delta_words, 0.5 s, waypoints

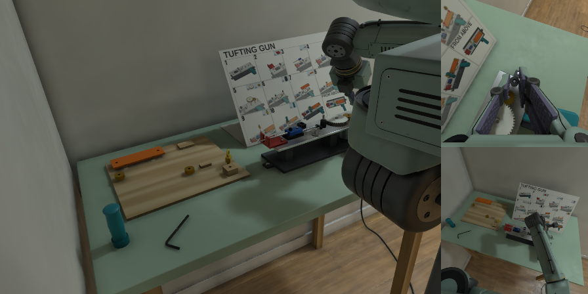R 358 336 870, 40 79 46, 75 0 -66, 15. Base. Camera 457, -4 46 89, 100 9 0

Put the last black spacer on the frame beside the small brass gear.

R down 11 close 15 B500500500
